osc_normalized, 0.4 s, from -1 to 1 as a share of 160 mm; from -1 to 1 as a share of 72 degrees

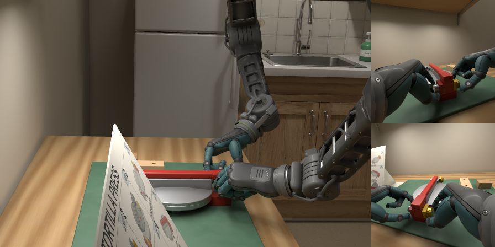R 182 29 49, 28 61 -74, 94 -32 10, 19, tips 15 23 125, 15 71 125, 6 44 74, -10 41 66. L 205 103 48, 16 -68 -71, -85 27 -45, 15, tips 16 -26 124, 15 -68 126, 7 -42 72, -10 -40 66. Base. Camera 742 1114 496, -38 -89 -25, -92 38 4

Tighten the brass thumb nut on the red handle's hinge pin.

[-0.011, 0.003, -0.003, -0.108, -0.327, -0.002, 0.59, 0.000, 0.000, 0.000, 0.000, 0.000, 0.000, 0.000, 0.000, 0.000, 0.000, 0.000, 0.000, 0.010, -0.002, -0.001, 0.102, 0.326, 0.000, 0.69, 0.000, 0.000, 0.000, 0.000, 0.000, 0.000, 0.000, -0.005, 0.008, 0.000, 0.000, 0.000, 0.000, 0.000, 0.000]
